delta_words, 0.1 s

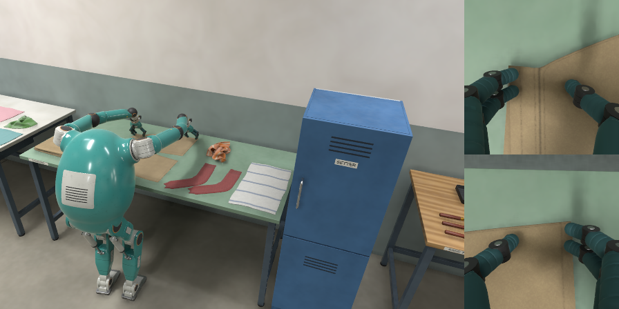R -252 1203 2298, 23 85 47, 95 -9 -30, 54, tips 0 -36 145, 12 35 146, -12 35 146. L -658 1210 2315, 3 93 38, 96 8 -28, 55, tips 0 37 145, 12 -35 147, -12 -36 146. Base. Camera 2030, 2 51 86, 100 -5 0

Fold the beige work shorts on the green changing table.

R left 3 down 3 away 1 open 1t500500500i500500500m500500500 L down 3 open 1t500501500i500499500m500500500 B500500500
